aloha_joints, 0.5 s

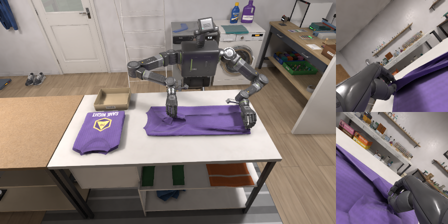R joints 99 61 -98 126 -148 66 -100, 535 -219 69, 29 0 -96, 96 0 29, 0, tips 16 45 121, 20 59 125, 4 56 124, -12 54 121, -27 56 109. L joints 52 50 -54 109 -6 -51 72, 638 234 42, 64 0 -77, -77 0 -64, 0, tips 17 -45 122, 21 -59 126, 4 -56 124, -13 -52 122, -28 -54 110. Torso joints 184. Base. Camera 1496 -255 925, -76 -1 -65, 2 100 -3
[0.910, 0.872, -0.949, 1.896, -0.108, -0.886, 1.253, 0.00, 0.017, -0.045, 0.122, 0.021, -0.059, 0.126, 0.004, -0.056, 0.124, -0.013, -0.052, 0.122, -0.028, -0.054, 0.110, 1.734, 1.062, -1.706, 2.200, -2.582, 1.160, -1.739, 0.00, 0.016, 0.045, 0.121, 0.020, 0.059, 0.125, 0.004, 0.056, 0.124, -0.012, 0.054, 0.121, -0.027, 0.056, 0.109, 0.184, 0.000, 0.000, 0.000]

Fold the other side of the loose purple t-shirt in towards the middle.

[0.877, 0.868, -0.934, 1.896, -0.182, -0.864, 1.289, 0.00, 0.017, -0.059, 0.116, 0.020, -0.045, 0.121, 0.004, -0.052, 0.122, -0.013, -0.052, 0.122, -0.028, -0.054, 0.109, 1.699, 1.083, -1.717, 2.245, -2.654, 1.169, -1.694, 0.00, 0.017, 0.052, 0.118, 0.020, 0.050, 0.122, 0.004, 0.054, 0.123, -0.012, 0.055, 0.121, -0.027, 0.056, 0.109, 0.184, 0.000, 0.000, 0.000]
